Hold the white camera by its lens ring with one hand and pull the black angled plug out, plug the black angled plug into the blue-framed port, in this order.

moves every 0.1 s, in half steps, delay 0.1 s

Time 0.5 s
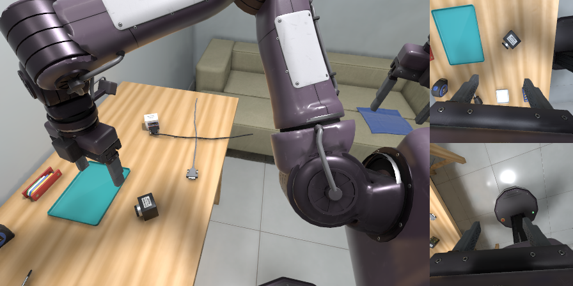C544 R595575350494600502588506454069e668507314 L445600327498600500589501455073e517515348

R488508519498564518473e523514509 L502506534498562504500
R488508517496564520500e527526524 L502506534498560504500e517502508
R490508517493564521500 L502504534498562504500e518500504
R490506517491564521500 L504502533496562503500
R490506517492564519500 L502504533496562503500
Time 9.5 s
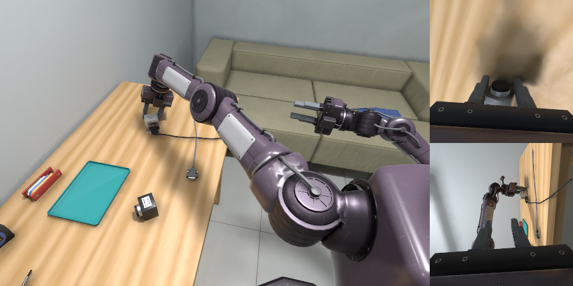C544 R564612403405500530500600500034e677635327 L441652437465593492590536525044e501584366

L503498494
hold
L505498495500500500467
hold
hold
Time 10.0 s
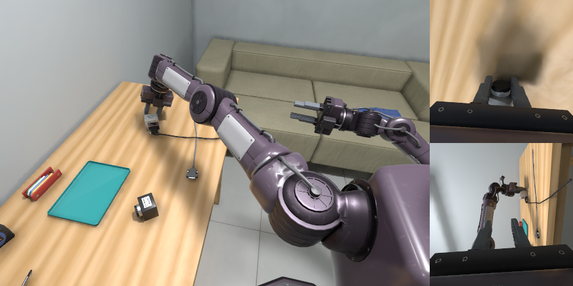C544 R564612403405500530500600500034e677635327 L441652438465593492590536525033e501585365

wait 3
L511472491
L520446488
L533424482500498500500
L545414476500494500500
L560420471500488500500
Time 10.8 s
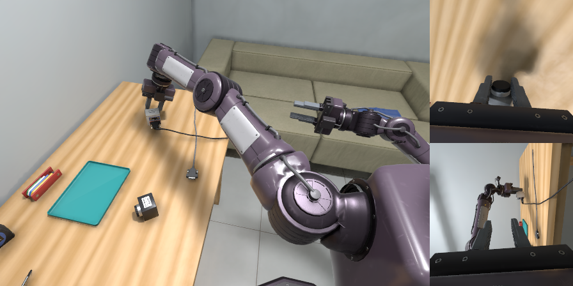C544 R564612404405500530500600500034e677635327 L444643436465593492590536526033e505575366

L575436465498482500500
L586458458498474500500
L594476456498470500500
L598490456498468500500
R501500496 L598496456498466500500e572464489
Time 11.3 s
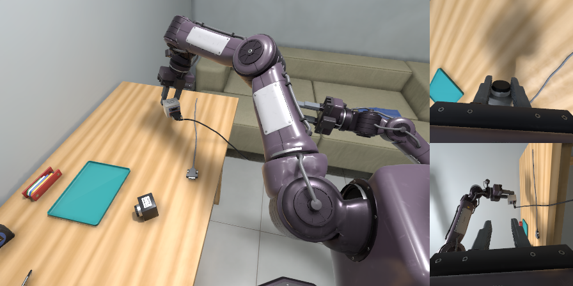C544 R564612404405500530500600500034e677635327 L464628428468594486583535543033e527557368

R493508491 L598498456498466500500e563464484
R486518486500502500500 L598498456498466500500e555468481
R480526481500506500500 L598498458498466500500
R476530479500506500500 L600498458498466500500
R476532479500504500500 L600496458498468498500
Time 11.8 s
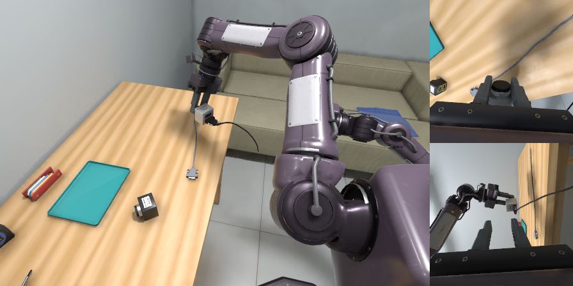C544 R561616401405500532500600500034e676638325 L490628417473593476564536568033e547547363

R478530481500504500500 L598496458498468498500
R478530479500506500500 L594498461498468500500
R478530479500506500500 L587498465498470500500
R478528481500504500500 L572496471500476498500e503474476
R482524484500504500500 L553496479500482498500e496480481
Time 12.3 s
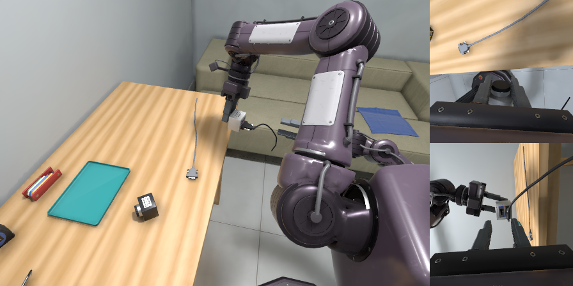C544 R555625396407500536500600500034e672644320 L516628407482593469541536584033e557539354

R491512491 L528498487e493492493
L511498493
hold
hold
L500498498
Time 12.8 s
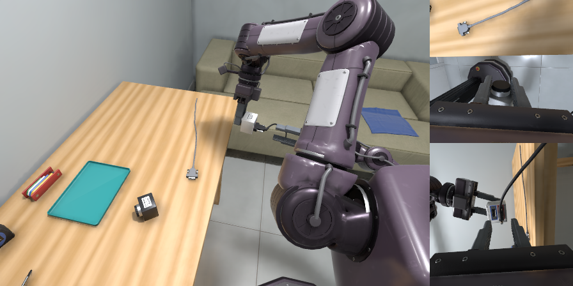C544 R552628395407500538500600500034e671646318 L523627404485593468534536587033e557536351

hold
L500498498500498500500
R502500496
hold
L502496496
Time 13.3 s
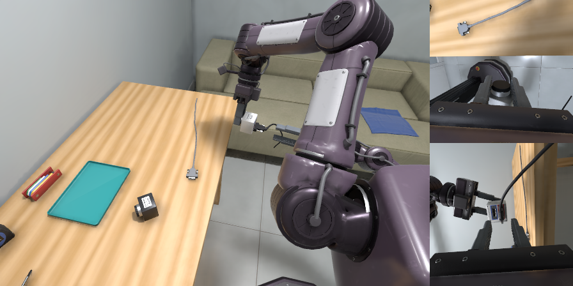C544 R552628394407500538500600500034e671646318 L523628404485593467534536587033e557536351

hold
hold
hold
hold
hold
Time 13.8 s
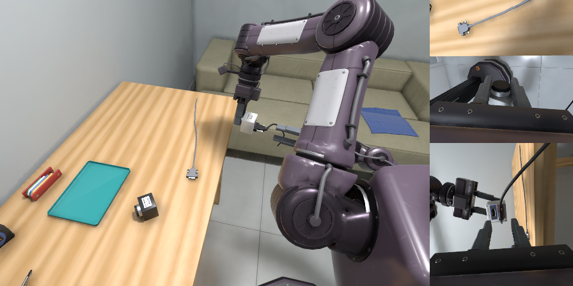C544 R552628394407500538500600500034e671646318 L523628404485593467534536587033e557536351

hold
hold
hold
hold
R479496505502500500500
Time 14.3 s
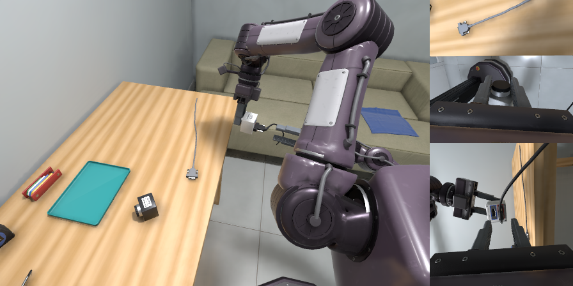C544 R552628394407500538500600500034e671646318 L523628404485593467534536587033e557536351

R458496515
R452498516502500502500
R460498513
R468496510
R479496507
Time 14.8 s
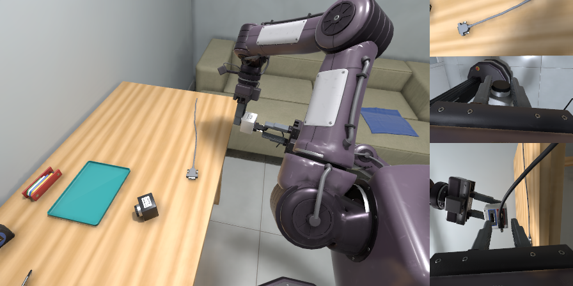C544 R542628398407499538499600501034e662645322 L523628404485593467534536587033e557536351

R490498503
hold
hold
R502498496500500500466
hold
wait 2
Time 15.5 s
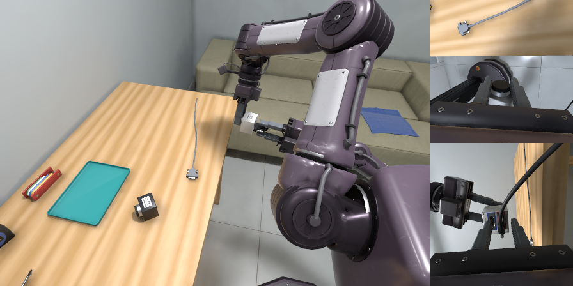C544 R539628399407499538499600501034e659645324 L523628404485593467534536587033e557536351

hold
hold
hold
R504498497
R509500495500500498500
R511502495
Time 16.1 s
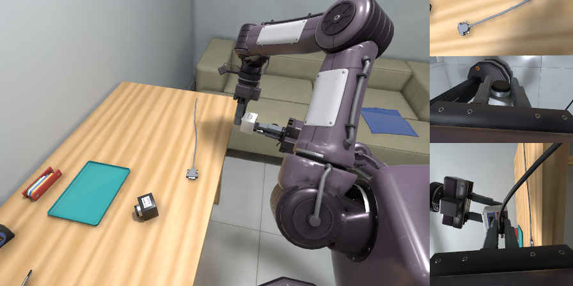C544 R539628399407499538499600501010e659645324 L523628404485593467534536587033e557536351

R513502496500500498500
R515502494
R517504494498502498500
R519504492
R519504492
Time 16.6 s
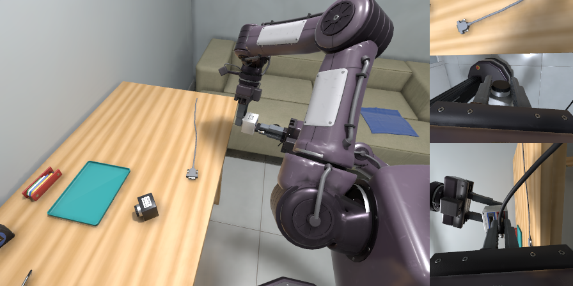C544 R541628399408500538500600500010e661645323 L524628404486593467535536587033e557535351

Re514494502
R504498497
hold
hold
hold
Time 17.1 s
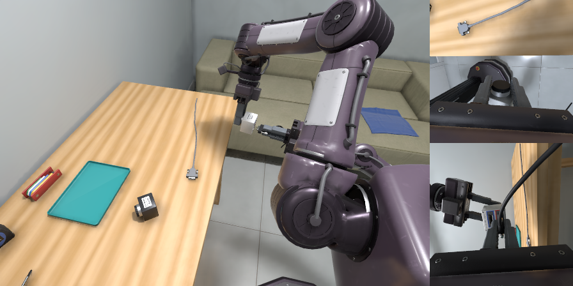C544 R543629398408501539501600500010e663644323 L523628404485593467534536587033e557535351

hold
R502490496503498504500
R503484494505498509500
R502480496503498506500
R501478496
R496480498
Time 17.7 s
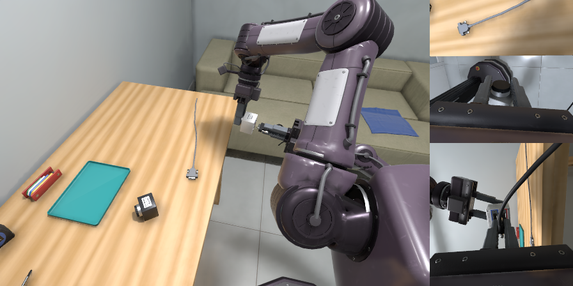C544 R543627398407496537497600502010e663645322 L523628404485593467534536587033e557535351

R492486499
hold
R500498500
hold
hold
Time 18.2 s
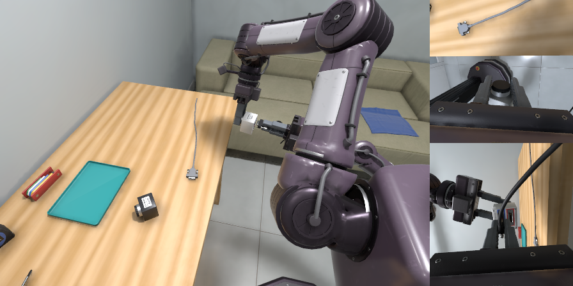C544 R542624398407496537497600502010e662644324 L523628404485593467534536587033e557535351

hold
hold
hold
hold
hold
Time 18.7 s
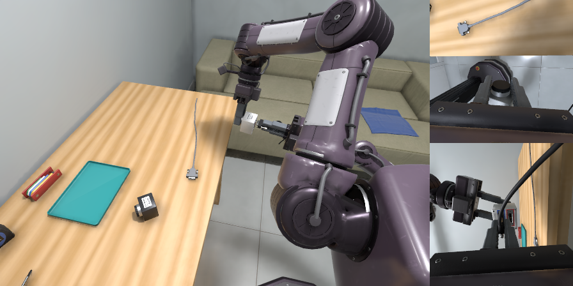C544 R542624398407496537497600502010e662644324 L523628404485593467534536587033e557535351

hold
R498498498
R496498499500502502500
R494498501
R492498501
R490498501
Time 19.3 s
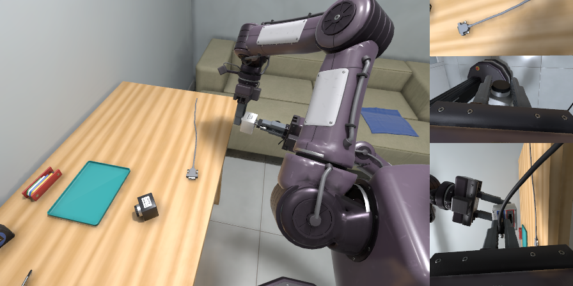C544 R541624399408496538496600502010e661644324 L523628404485593468534536587033e557535351

R488498502
R483500504
R481500504
R479500503500498500500
R479498503
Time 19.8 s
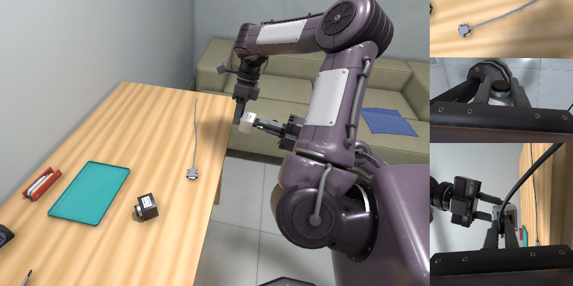C544 R538624400408495538495600502010e658644324 L522627404484593468533535588033e557536351

R484498502500500500500
hold
R494498497
R505498495498502498500
R511496493
